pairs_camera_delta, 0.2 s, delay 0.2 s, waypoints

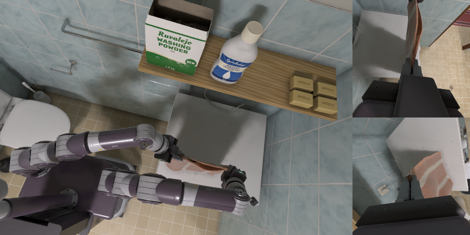R 229 217 880, 16 -22 96, -45 85 27, 8. L 14 160 869, 54 45 71, -32 89 -32, 9. Camera 2062, 11 -31 -95

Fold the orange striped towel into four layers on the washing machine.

R: position x=+0 y=+0 z=+0 rotation rx=+0.2 ry=+0.0 rz=+0.0 grip=+1 | L: position x=+0 y=+0 z=+0 rotation rx=+0.3 ry=+0.3 rz=+0.2 grip=-1
